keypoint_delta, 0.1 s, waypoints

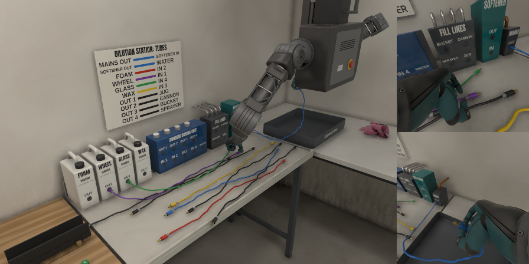R 639 513 1856, -14 89 -44, -74 20 64, 1, tips 20 36 106, 19 59 108, 6 46 63, -10 44 56. L 196 755 1485, 28 92 26, 69 0 -73, 10, tips 17 -29 106, 18 -65 108, 7 -44 74, -10 -40 66. Base. Camera 789, -1 39 92, 100 3 0

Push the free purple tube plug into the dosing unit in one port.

R500500499495502504502500498t499510495i501491495m500500500r500500499 L501506502496501504502501498t499500500m500500500r500500500
